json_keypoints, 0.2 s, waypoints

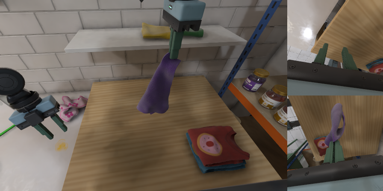R 471 -123 1232, 0 -1 -100, 100 7 0, 2. L 407 272 991, -21 -26 -94, 43 -89 15, 38. Base. Head -6 45. Camera 152 -8 1393, 71 -7 -70, -10 -99 0
{"right": {"points": [470.6, -122.4, 1352.3, 459.8, -124.1, 1232.3, 482.2, -122.4, 1232.4]}, "left": {"points": [432.5, 303.6, 1104.0, 419.6, 246.6, 995.3, 394.8, 298.0, 986.6]}, "base": [0.0, 0.0, 0.000], "head": [-0.101, 0.779]}

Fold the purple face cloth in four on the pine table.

{"right": {"points": [469.7, -122.2, 1352.5, 459.6, -124.0, 1232.5, 480.6, -122.2, 1232.5]}, "left": {"points": [425.7, 300.9, 1105.9, 419.2, 243.5, 996.8, 399.0, 296.4, 985.5]}}
